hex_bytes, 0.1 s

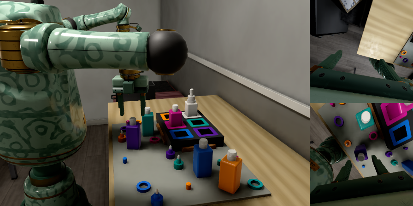R -81 306 795, 1 100 1, 99 0 -11, 60. L -159 195 1328, 1 100 0, 24 0 -97, 110. Base. Camera 449, -1 33 94, 100 2 0

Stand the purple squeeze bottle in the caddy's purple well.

7FE7FF822800800800746800800800800800800000800800800
